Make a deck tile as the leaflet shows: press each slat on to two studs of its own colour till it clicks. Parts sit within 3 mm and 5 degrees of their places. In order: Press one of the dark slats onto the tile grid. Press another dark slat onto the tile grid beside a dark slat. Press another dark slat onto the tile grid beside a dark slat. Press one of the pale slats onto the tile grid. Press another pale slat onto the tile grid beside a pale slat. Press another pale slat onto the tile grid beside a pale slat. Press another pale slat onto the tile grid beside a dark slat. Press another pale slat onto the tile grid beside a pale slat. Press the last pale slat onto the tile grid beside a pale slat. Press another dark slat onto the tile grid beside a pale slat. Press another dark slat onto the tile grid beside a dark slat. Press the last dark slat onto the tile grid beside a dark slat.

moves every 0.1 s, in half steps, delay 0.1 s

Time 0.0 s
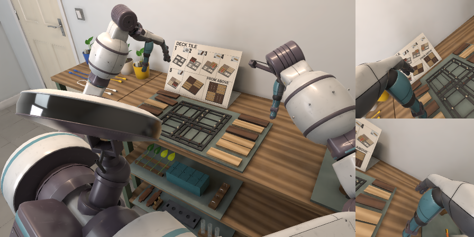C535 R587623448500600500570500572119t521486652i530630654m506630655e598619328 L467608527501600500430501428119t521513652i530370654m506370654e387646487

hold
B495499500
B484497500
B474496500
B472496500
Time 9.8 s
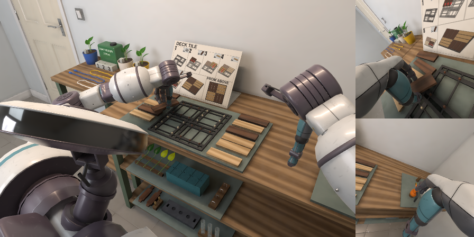C535 R580612378501600500586499551119t521486652i530630654m506630655e592606264 L473663528500600502549502413040t522472653i530412655m506411654e377634480

L545498521500466500500e569422513
R500500500 L549498522500462500500e581428509
L550502524500462500500e583440504
L543508522500468500500e578456502
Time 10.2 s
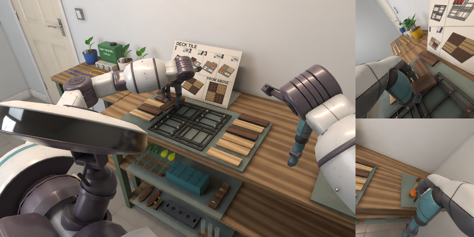C535 R580612378501600500586499551119t521486652i530630654m506630655e592606264 L483663533500600502569501428040t522472653i530412655m506411654e392618483

L530516515502476499500e552466498
L517520507502486499500e535476499
L508516504e516482499
L503512501500498500500e506486498
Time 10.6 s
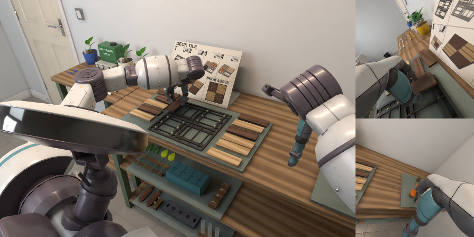C535 R580613378501600500586499551119t521486652i530630654m506630655e592606264 L490667536499600502582501443040t522472653i530412655m506411654e404611483

L500504500e499486498
Le502486499
hold
Le499484498
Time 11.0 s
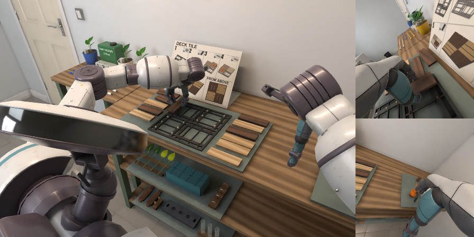C535 R580613378501600500586499551119t521486652i530630654m506630655e592606264 L490668536499600502582501443040t522472653i530412655m506411654e405608483

hold
hold
hold
hold
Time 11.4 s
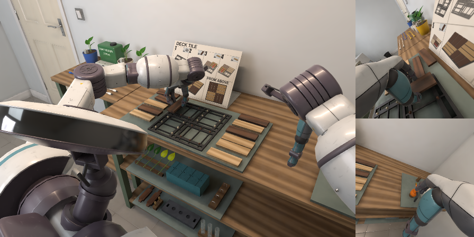C535 R580613378501600500586499551119t521486652i530630654m506630655e592606264 L490668536500600502582501443040t522472653i530412655m506411654e405606483

L501504502
L501506502e506494500
L502508499498500501500e506486498
L502508499e506486498
L500508500e504490499
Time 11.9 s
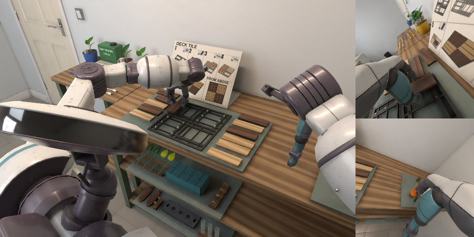C535 R580613378501600500586499551119t521486652i530630654m506630655e592606264 L490669536499600501582501443040t522472653i530412655m506411654e406605483

L500508500
L500510500
L500510500
L500510500
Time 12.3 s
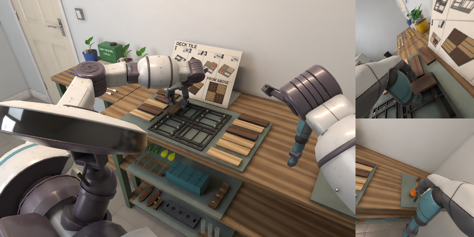C535 R580613378501600500586499551119t521486652i530630654m506630655e592606264 L490671536499600501582501443040t522472653i530412655m506411654e406604482

L500508500
hold
hold
L500506500
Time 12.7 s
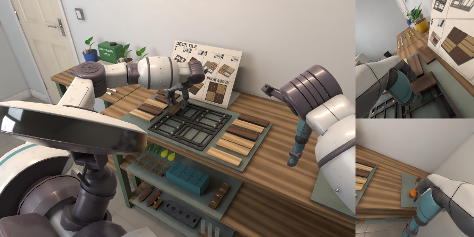C535 R580613378501600500586499551119t521486652i530630654m506630655e592606264 L490672536499600501582501443040t522472653i530412655m506411654e406605482

hold
Lt501491498i500506499m500503499
L500504500t500497500i500502500m500501500
L500502500t500501500i500499500m500499500
L500500500
L500496500t500501500i500499500m500499500
L500490500i500499500m500499500
L500482500t500503500i500497500m500497500e501478497
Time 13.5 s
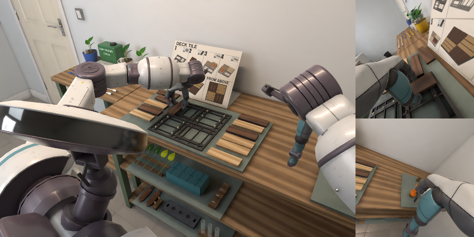C535 R580613378501600500586499551119t521486652i530630654m506630655e592606264 L490672536499600501582501443043t521474654i530410655m506410654e406604482

L500470500t500504500i500496500m500496500e503462495
L499460503502504499500i500497500m500498500e501464496
L497464509503510501500
L492482515503516501500
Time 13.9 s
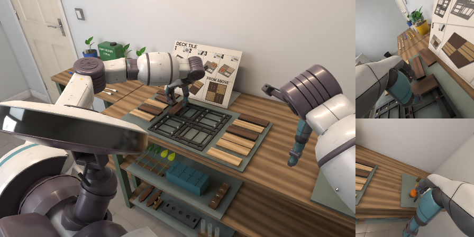C535 R580613378501600500586499551119t521486652i530630654m506630655e592605264 L490667536499600501582501443049t521476654i530407655m506407654e406599482

L492492526504526501500
L491498530506534500500
L487500532506538500500
L487500532506538500500
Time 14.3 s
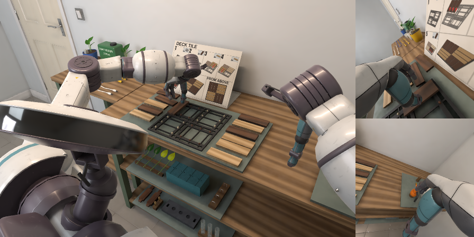C535 R580613378500600500586499551119t521486652i530630654m506630655e592606264 L489663541499600504570504429051t521478654i530407655m506407654e401598482

L486500534506538500500
L486502534506538500500
L486502536508538499500
L486500534508540499500
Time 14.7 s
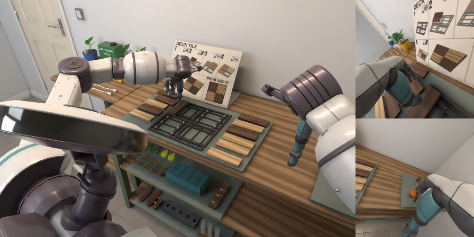C535 R580613378501600500586499551119t521486652i530630654m506630655e592606264 L486663548499600509548508413051t521478654i530406655m506407654e391599481

L486500534508540499500
L486500534508538499500
L486502534506538500500
L486502534506538500500e451504491
